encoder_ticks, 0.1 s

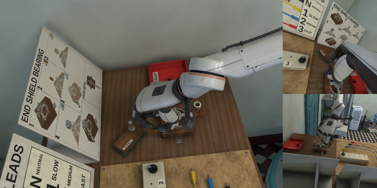R joints -8 25 84 -34 42 27, 790 70 87, 5 1 -100, 96 -26 4, 0, tips 24 51 155, 26 80 157, 9 63 92, -14 58 83, -31 58 75. Torso joints 365. Base. Camera 686 548 835, 16 -63 -76, -99 -9 -14
1958,2336,2998,1659,2521,2360,0,24,51,155,26,80,157,9,63,92,-14,58,83,-31,58,75,365,0,0,2048

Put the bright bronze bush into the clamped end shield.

1968,2275,3087,1563,2552,2494,0,25,60,150,28,71,152,9,64,89,-14,60,81,-31,59,73,365,0,0,2048
